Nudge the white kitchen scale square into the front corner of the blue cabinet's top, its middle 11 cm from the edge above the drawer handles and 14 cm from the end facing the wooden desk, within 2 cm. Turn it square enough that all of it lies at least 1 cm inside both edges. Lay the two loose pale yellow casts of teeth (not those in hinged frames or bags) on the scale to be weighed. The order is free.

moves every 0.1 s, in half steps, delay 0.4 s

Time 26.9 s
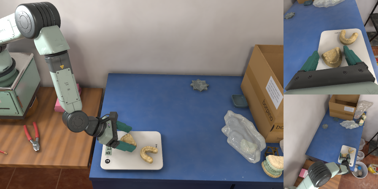C542 R496697405578561514518500402085e426593434

R480450496
R475436493500500500504
R465422491
R459420493500500500505
R459422493
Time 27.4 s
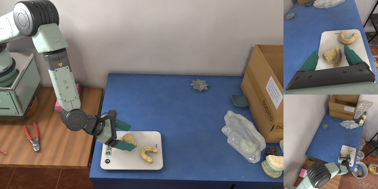C542 R495694405578561514518500402084e425590434

R464434493
R472448494
R480464496
R488480497
hold
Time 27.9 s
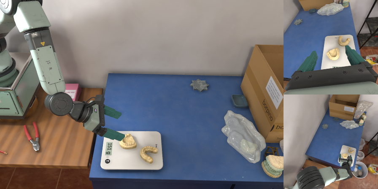C542 R486676403578561514518500402092e414575437

hold
hold
hold
hold
hold
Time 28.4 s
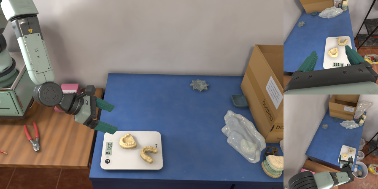C542 R481667402578561514518500402092e409569439

hold
hold
hold
hold
hold
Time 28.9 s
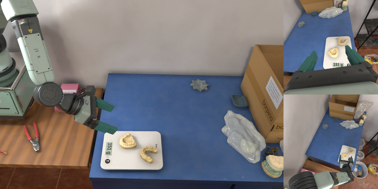C542 R481667402578561514518500402092e409569439

hold
hold
hold
hold
hold
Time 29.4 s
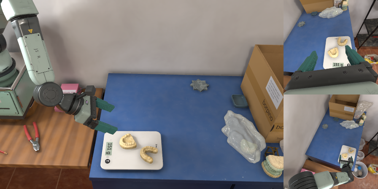C542 R481667402578561514518500402092e409569439

done
